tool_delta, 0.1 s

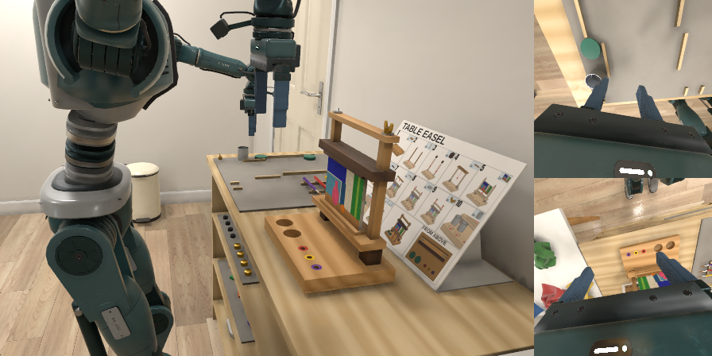R 9 130 713, 0 100 0, -26 0 96, 110. L -41 343 1506, 1 100 -1, -7 -1 -100, 50. Base. Camera 483, 1 33 94, 100 -4 0

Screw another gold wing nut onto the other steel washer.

R500500500 L458480522501499488500 B500500500
